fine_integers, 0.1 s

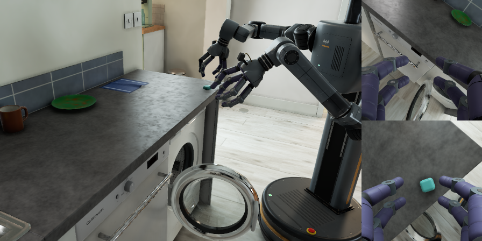R 529 -426 996, 18 -32 -93, -98 5 -21, 66, tips 22 -43 176, 22 42 176, -22 42 176, -22 -43 176. L 780 89 1072, 67 -36 -65, -24 -93 26, 50, tips 22 35 176, 22 -34 176, -22 -34 176, -22 34 176. Camera 1379 1013 1445, -39 -82 -41, -91 42 3
52887,-42647,99620,20382,-22119,5544,6584,2211,-4277,17578,2211,4228,17607,-2211,4228,17607,-2211,-4259,17608,77987,8908,107164,25699,-1719,10889,4981,2211,3455,17637,2211,-3447,17602,-2211,-3446,17602,-2211,3448,17602

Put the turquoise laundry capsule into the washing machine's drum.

52954,-42864,98896,20834,-21538,5321,6021,2211,-3877,17578,2211,3828,17607,-2211,3828,17607,-2211,-3859,17608,77984,8904,107176,25698,-1720,10891,5002,2211,3452,17642,2211,-3454,17553,-2211,-3454,17553,-2211,3454,17553
